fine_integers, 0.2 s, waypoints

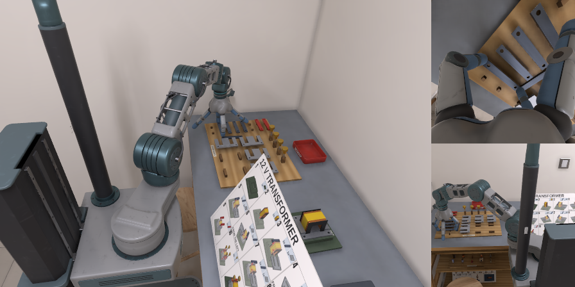R 389 586 32, 4 0 -100, 1 -100 0, 93, tips 0 -55 158, 124 0 138, 0 57 157, -124 0 138. Base. Camera 183 -508 764, 13 79 -60, 99 -15 2
38946,58636,3199,31402,209,577,9329,0,-5484,15754,12381,0,13834,0,5745,15737,-12389,0,13827,0,0,0

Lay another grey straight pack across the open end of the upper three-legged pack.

38947,58665,3326,31445,214,578,7829,0,-5327,15738,12031,0,14134,0,5195,15737,-12039,0,14127,-2,0,0
